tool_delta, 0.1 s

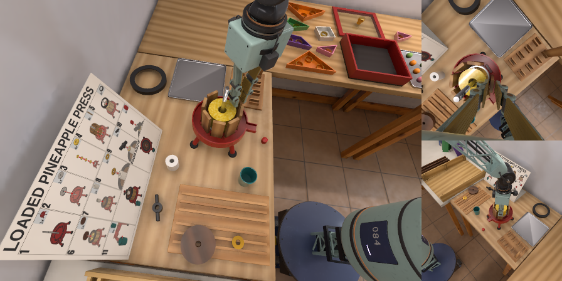R 129 502 404, 0 100 0, 85 0 53, 20. Base. Camera 680, 7 89 44, 100 -8 0

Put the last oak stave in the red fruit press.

R500500496 B500500500
